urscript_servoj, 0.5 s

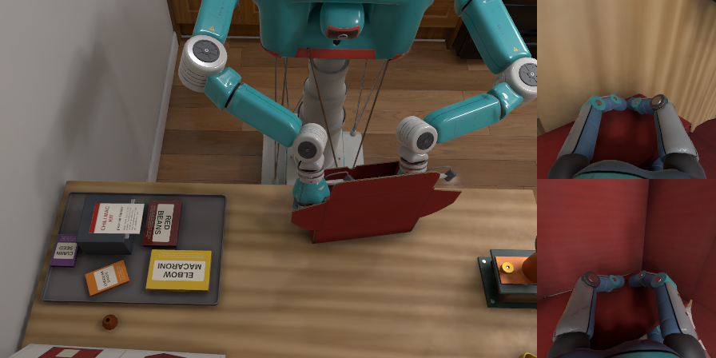R joints 87 30 -91 80 -116 59 -66, 595 -68 847, 47 7 -88, 73 -60 34, 13, tips 0 -13 119, 13 0 119, 0 13 119, -13 0 119. L joints 66 40 -67 96 -134 81 116, 564 168 841, 48 7 -87, 59 71 39, 16, tips 0 10 120, 8 0 119, 0 -19 119, -14 0 121. Torso joints 404. Base. Camera 1109 -151 1899, -51 -2 -86, -3 100 0
servoj([1.5240, 0.5262, -1.5849, 1.3917, -2.0160, 1.0243, -1.1487]) # right
rq_move(229) # right
set_thumb([0.000, -0.013, 0.119]) # right
set_index([0.013, 0.000, 0.119]) # right
set_middle([0.000, 0.013, 0.119]) # right
set_ring([-0.013, 0.000, 0.119]) # right
servoj([1.1575, 0.7056, -1.1690, 1.6731, -2.3471, 1.4095, 2.0207]) # left
rq_move(223) # left
set_thumb([0.000, 0.010, 0.120]) # left
set_index([0.008, 0.000, 0.119]) # left
set_middle([0.000, -0.019, 0.119]) # left
set_ring([-0.014, 0.000, 0.121]) # left
set_torso([0.404])
set_base([0.000, 0.000, 0.0000])

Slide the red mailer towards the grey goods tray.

servoj([1.5074, 0.5801, -1.6038, 1.5101, -2.1059, 1.0428, -1.0120]) # right
rq_move(255) # right
set_thumb([0.000, -0.007, 0.116]) # right
set_index([-0.001, 0.000, 0.112]) # right
set_middle([0.000, 0.001, 0.112]) # right
set_ring([0.000, 0.000, 0.113]) # right
servoj([1.1504, 0.6837, -1.1883, 1.7031, -2.3789, 1.4026, 2.0251]) # left
rq_move(253) # left
set_thumb([0.000, 0.001, 0.114]) # left
set_index([-0.004, 0.000, 0.111]) # left
set_middle([0.000, -0.012, 0.115]) # left
set_ring([0.006, 0.000, 0.109]) # left
set_base([0.000, 0.000, -0.0001])
